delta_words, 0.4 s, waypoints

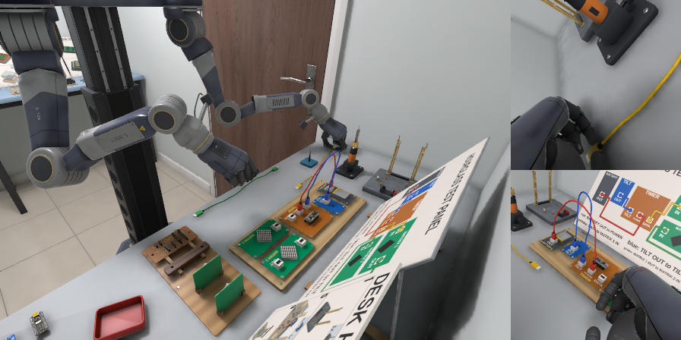R -37 379 576, 15 92 36, 92 0 -39, 11, tips 17 29 106, 17 66 108, 6 44 74, -10 40 66, -22 39 59. L 324 493 961, 20 94 27, -81 0 59, 1, tips 18 -34 106, 19 -58 108, 6 -43 66, -10 -41 59, -21 -40 53. Base. Camera 491, 1 53 85, 100 -1 0

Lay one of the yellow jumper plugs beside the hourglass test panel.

R right 0 open 4t500497500i500503499m500500500r500500500l500500500 L left 1 up 43 near 2 tipaway 2 cw 3 tipright 3 close 1t500492496i501508495m500499497r499498497l500499498 B500500500
